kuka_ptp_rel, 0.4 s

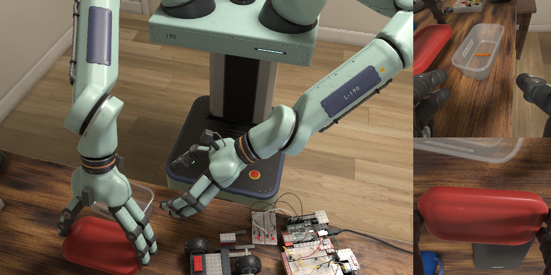R joints -10 71 0 47 -43 56 -80, 863 -87 87, 33 3 -94, 4 100 4, 152, tips 0 -95 175, 15 94 176, -15 93 176. L joints 31 66 44 94 -19 23 2, 699 7 90, 25 -77 -59, -96 -25 -10, 99, tips 0 62 176, 15 -60 178, -15 -60 178. Torso joints 488. Camera 1178 216 800, -66 -19 -73, -27 96 -1

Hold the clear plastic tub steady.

R: PTP_REL {A1 -2.16, A2 -12.30, A3 -3.34, A4 19.98, A5 -0.71, A6 -7.28, A7 10.55}
R: GRIP(151.0)
R: SET_thumb({thumb_x 0.0, thumb_y 1.0, thumb_z 0.4})
L: GRIP(99.6)
